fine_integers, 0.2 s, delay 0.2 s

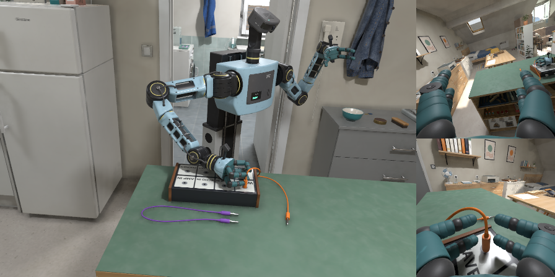R 421 -429 962, 97 24 -9, 24 -97 3, 24, tips 19 -20 109, 19 20 109, -19 20 109, -19 -20 109. L 311 346 1292, 72 -69 -7, -68 -67 -29, 112, tips 19 66 131, 19 -66 131, -19 -66 131, -19 66 131. Base. Camera 976 -1209 1534, -64 65 -41, 70 72 5
42080,-42869,96161,-22018,-3047,-20109,2357,1857,-1972,10930,1857,2005,10942,-1857,1956,10913,-1857,-1952,10892,31142,34638,129178,18010,-10640,18949,11170,1858,6612,13103,1857,-6615,13100,-1857,-6615,13100,-1857,6616,13100,0,0,0

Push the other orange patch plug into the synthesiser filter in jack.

37080,-44170,98860,-22019,-3047,-20110,2185,1857,-1877,10930,1857,1996,10953,-1857,1920,10897,-1857,-1928,10892,31162,34630,129168,18005,-10642,18955,11170,1858,6612,13103,1857,-6616,13100,-1857,-6616,13100,-1857,6616,13100,1,2,3
